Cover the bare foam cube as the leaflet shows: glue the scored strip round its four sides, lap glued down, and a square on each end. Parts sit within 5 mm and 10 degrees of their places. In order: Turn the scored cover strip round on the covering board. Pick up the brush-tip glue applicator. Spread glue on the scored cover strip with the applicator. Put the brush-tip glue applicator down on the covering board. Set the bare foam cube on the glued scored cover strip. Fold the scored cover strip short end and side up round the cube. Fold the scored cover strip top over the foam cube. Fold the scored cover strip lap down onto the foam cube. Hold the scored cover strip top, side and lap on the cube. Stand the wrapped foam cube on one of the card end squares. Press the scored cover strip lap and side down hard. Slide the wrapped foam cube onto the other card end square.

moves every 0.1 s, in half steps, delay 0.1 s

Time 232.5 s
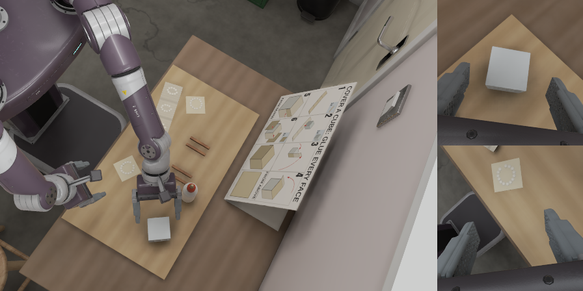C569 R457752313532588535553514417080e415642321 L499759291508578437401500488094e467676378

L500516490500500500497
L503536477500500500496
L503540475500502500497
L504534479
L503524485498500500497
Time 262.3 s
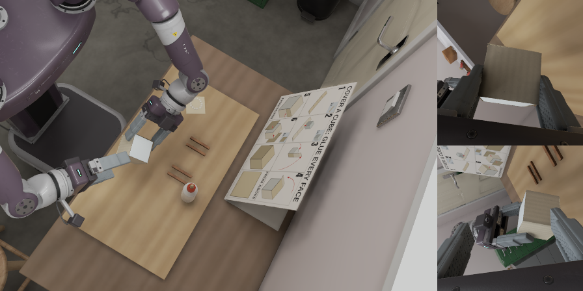C569 R475727318577544547462590478094e406648327 L484744339444558441575566494063e481659401

R508492539437442463500 L514464517533432560500
R510498539439442462500 L514464517530436561500
R511504532447446464500 L513470514527442558500
R512506526454452467500 L511476512523450550500
R510508518466464475500 L508482510514464538500
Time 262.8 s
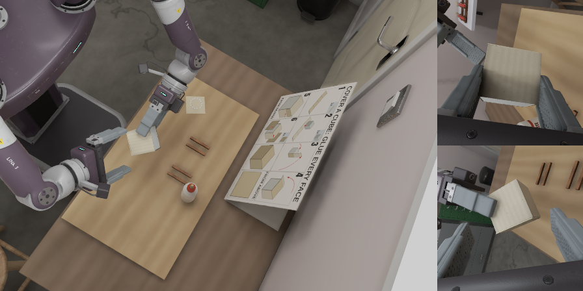C569 R478726328565549558517565426094e408649331 L488735343455549425516587547063e480652409

R507506513478476482500 L506488507508476527500
R504502507490488490500 L503494503505488515500
hold
hold
L497498503
hold
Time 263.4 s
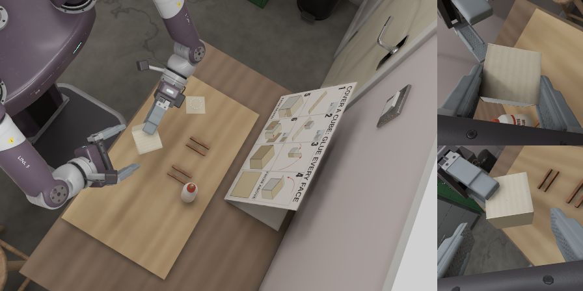C569 R480728330561550561536551422094e411651331 L489734344458546422493584553063e480650411

R498498502
R506504511500500500496
R524516524
R533522532500502500495
R533522532
